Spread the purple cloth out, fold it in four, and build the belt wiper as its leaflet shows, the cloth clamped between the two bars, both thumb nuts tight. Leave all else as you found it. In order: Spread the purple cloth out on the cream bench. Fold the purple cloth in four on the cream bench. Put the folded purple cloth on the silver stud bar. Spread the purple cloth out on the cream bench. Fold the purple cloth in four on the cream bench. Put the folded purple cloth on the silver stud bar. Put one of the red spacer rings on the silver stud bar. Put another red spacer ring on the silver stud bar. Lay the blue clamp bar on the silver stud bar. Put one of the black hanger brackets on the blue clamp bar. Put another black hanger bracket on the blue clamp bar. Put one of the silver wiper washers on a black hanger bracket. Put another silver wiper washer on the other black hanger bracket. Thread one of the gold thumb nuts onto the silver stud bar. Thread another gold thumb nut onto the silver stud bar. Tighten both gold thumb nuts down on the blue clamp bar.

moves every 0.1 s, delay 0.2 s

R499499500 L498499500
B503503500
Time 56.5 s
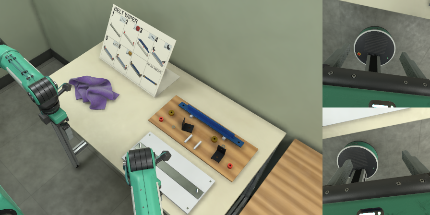C552 R485744350499600500574500433110e495703260 L402735411500600499575500434110e335695473

B509511500
R498499501 B518521500
L498501504 B527532499
B535540499
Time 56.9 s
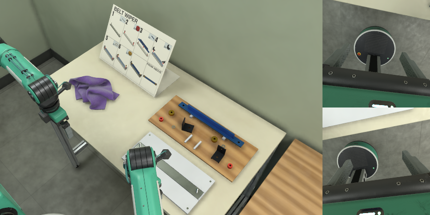C552 R484744355499600500574501433110e494703266 L402735415500600500575500434110e334695478

B539546499
B541548500
B541548499
B539544499
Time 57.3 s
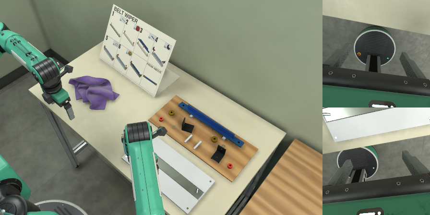C552 R481744379499600500574500433110e491703289 L398735440500600499575500434110e331695502

B533539500
B527532500
B518522500
B509510500
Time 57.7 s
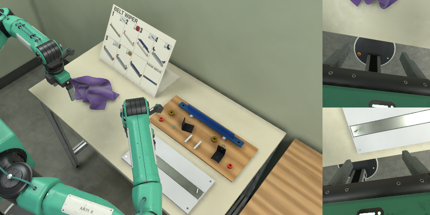C552 R478744401499600499574500433110e488703310 L395736462500600499575499433110e329695523

hold
hold
hold
hold
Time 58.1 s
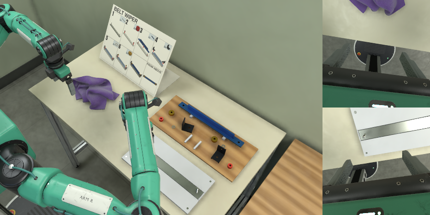C552 R477744403499600500574501433110e487703313 L395735464500600500575500433110e328695526

hold
hold
hold
hold
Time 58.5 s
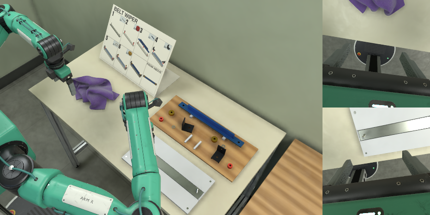C552 R477744404499600500574500433110e487703313 L395735465500600499575500434110e328695526

L499500500
L502500502500500498500
L506501503500500495500
L511501504500500493500
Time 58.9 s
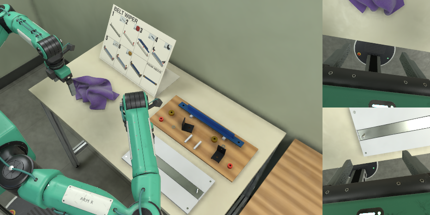C552 R477744404499600500574500433110e487703313 L396735465501600500575499433110e328695526

L516502506500500490500e495504502
L520501508500500487500e491502503
L524500510500501485500e491505503
L528498513501502482500e490506503
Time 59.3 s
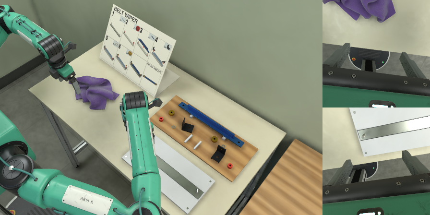C552 R477744404499600500574501433110e487703313 L402736467514599500574489434110e326697527

L532496516502502480500e488506504
L534493518503503477500e486507504
L535490520505504475500e485508504
L535485523507506474500e482508505
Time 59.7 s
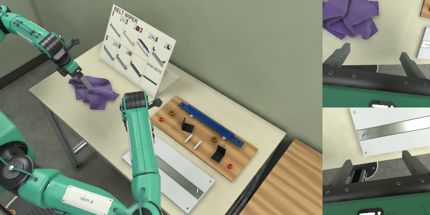C552 R477744404499600500574500433110e487703313 L416735474540591502567472431110e322699529

L535480524509507472500e481510505
L532475524511509471500e481512504
L528470523514510470500e479511504
L523466522518512470500e479510503
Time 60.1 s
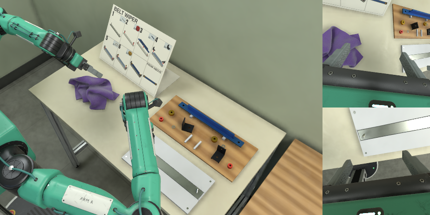C552 R477744404499600500574500433110e487703313 L430728484572570507546461420110e314702530

L517465518521513470500e478512503
L510463512524515471500e476511503
L502460503530519471500e475509502
L493456492540523471500e475507501
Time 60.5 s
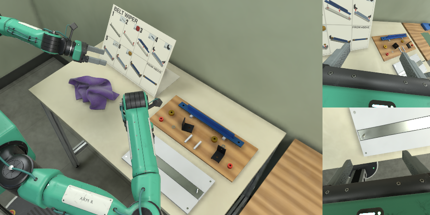C552 R477744404499600500574500433110e487703313 L438712492596528505511479403110e305706531

L484455480548524471500e475506501
L476461472552524471500e476504500
L468473466555524471500
L462486463557524472500
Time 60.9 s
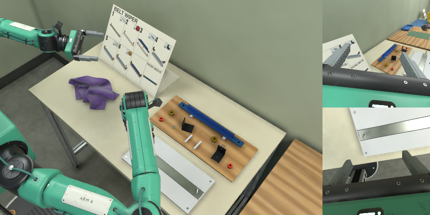C552 R477744404499600500574500433110e487703313 L433697486598498483485539409110e295707531

L457500463558524473500
L454514467559524474500
L452525471559524475500
L451533477559525475500
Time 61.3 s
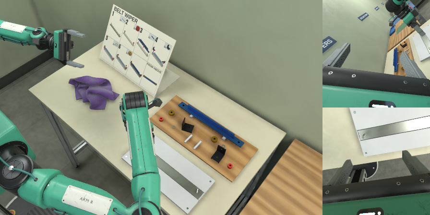C552 R477744404499600500574500433110e487703313 L417696471584495446490597476110e284708530

L451540486557526477500
L451546496556527479500
L452548505553528482500
L454549515550529485500
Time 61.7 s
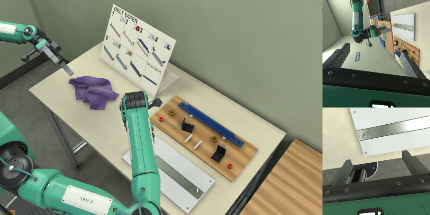C552 R477744404499600500574500433110e487703313 L398712464564527428526581553110e274708528

L455547524547529488500
L456543531544528492500
L458538536541527496500
L460533539538526500500
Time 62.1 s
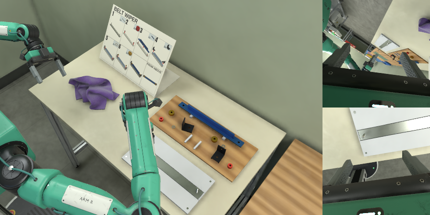C552 R477744404499600500574500433110e487703313 L379732472544566438562528573110e266708525

L461527541534525503500
L463520541530522505500
L465514539526520506500e491501496
L468510535523518507500e493502497
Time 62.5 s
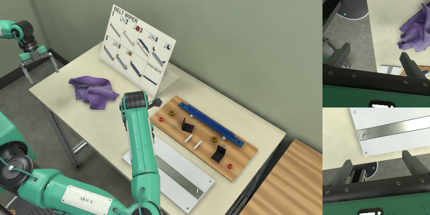C552 R477744404499600500574500433110e487703313 L361744491522593469586497551110e260706523

L471506531519515508500e494503498
L474503528516512508500e494501498
L478501523513510507500e495498497
L482500518510508506500e497500499
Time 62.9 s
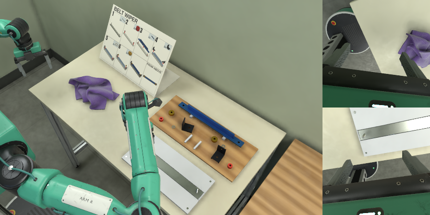C552 R477744404499600500574500433110e487703313 L351747502508599488594496533110e256707521

L487499513508506505500e498499499
L491499508505504503500e500500500
L495499503503502502500e501499500
Le502499501
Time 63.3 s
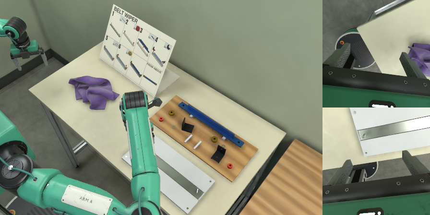C552 R477744404499600500574500433110e487703313 L345747508501600499597500524110e254707520

hold
hold
L499499500
R496500503500500500460
R491502511500500500460
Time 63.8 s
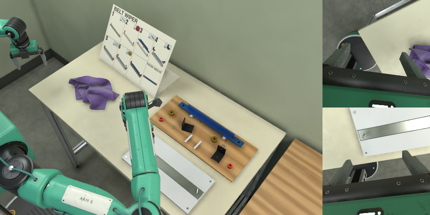C552 R477744404499600500574500433110e487703313 L344747508500600500597500523110e254707520

R483504522501500501460
R475506533501500501472
R469507541502500501500e512497547
R465508546502501501500e511496554
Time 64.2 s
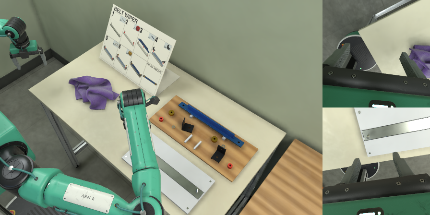C552 R473746410498600500574501433053e490703323 L344747508500600500597500523110e254707520

R463509547502501502500
R463509547502501502500
R464509547502500502500
R464509547503500502500
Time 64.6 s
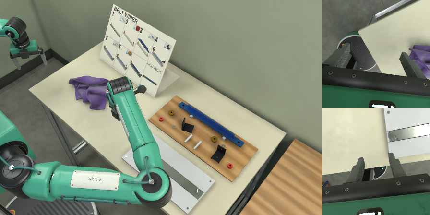C552 R458749429497600502573503432052e493703345 L344747508500600500597500523110e254707520

R464509547e496502556
R465509546502501501500e492500556
R467511543502501501500
R470515540502500502500
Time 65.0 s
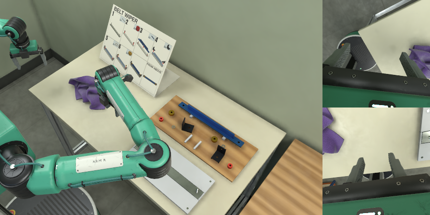C552 R442754451495600504573506432052e491703370 L344747508500600500597500523110e254706520

R473519535
R476524532
R480525526
R485521519
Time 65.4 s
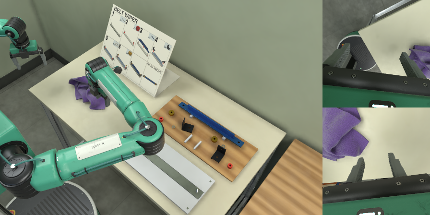C552 R431761465493600505573508432052e485708388 L344747508500600500597500523110e254707520

R491515511
R496506504501501500500
hold
R500499498501500500500
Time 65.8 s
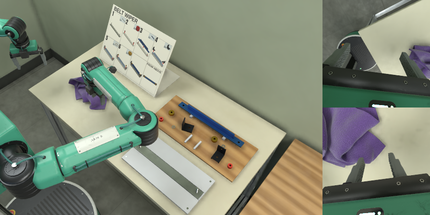C552 R426769473494600505572508432052e482712394 L344747508500600500597500523110e254707520

hold
R501504499
R502514500
R503523500
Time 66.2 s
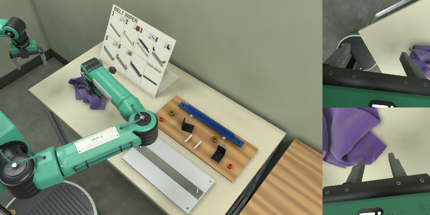C552 R426769473494600506572509431052e482712394 L344747508500600500597500523110e254707520

R503525500501500500500
R502522500
R501518499
R500513499
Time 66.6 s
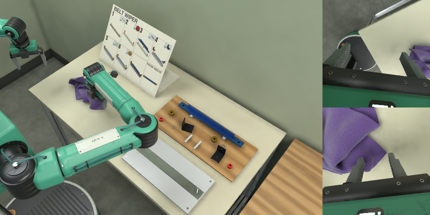C552 R427778473494600507572509431052e482717394 L344747508500600500597500523110e254707520

R500507499
hold
hold
R499504500499500500490
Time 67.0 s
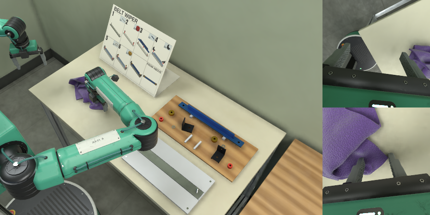C552 R427782473493600507572510432052e482719394 L344747508500600500597500523110e254707520

R497503502499500500490
R495502503500499500490
R495502502500499500490
R495502502500500500490
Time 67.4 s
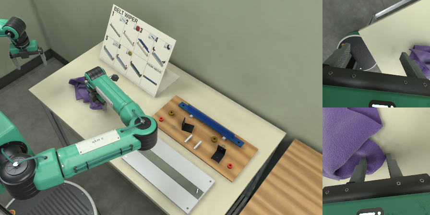C552 R426782474493600507572510431042e481719395 L344747508500600500597500523110e254707520

R496502502499500500490
R496502502499500499490
R497502501499500499490
R498502500500500500491
